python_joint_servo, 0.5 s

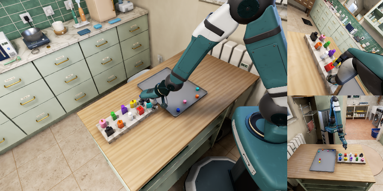R joints 27 25 131 -18 -5, 500 -228 886, 6 -6 -100, 92 -39 8, 23, tips 15 21 124, 15 73 125, 6 43 74. Torso joints 620. Base. Camera 438 335 1550, 9 -69 -72, -100 -4 -9
arm.servo_j([0.464, 0.437, 2.285, -0.313, -0.081])
arm.gripper.move(0.023)
arm.move_thumb(0.015, 0.021, 0.124)
arm.move_index(0.015, 0.073, 0.125)
arm.move_middle(0.006, 0.043, 0.074)
torso.move(0.620)
base.move(0.000, 0.000, 0.000)

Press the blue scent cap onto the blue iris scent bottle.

arm.servo_j([0.723, 0.449, 2.518, -0.603, -0.087])
arm.move_middle(0.006, 0.044, 0.074)
